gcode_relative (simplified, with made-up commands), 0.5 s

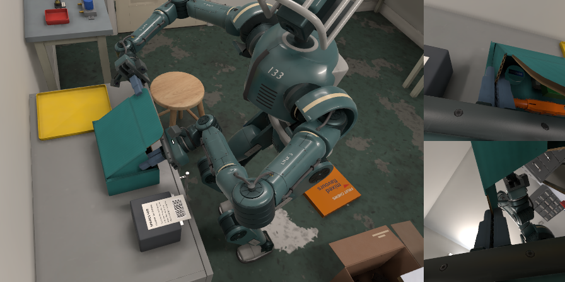R 461 -104 184, -2 100 0, -59 -1 -81, 2. L 496 101 103, 89 2 -45, 2 -100 -1, 2. Base. Camera 590 692 906, -29 -59 -76, -94 33 11

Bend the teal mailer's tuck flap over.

T1 G91 G1 X0.0 Y0.0 Z0.0 A0.0 B0.0 C0.0 S3.9
T2 G91 G1 X-0.2 Y-0.1 Z-0.7 A0.1 B0.0 C-0.1 S25.5
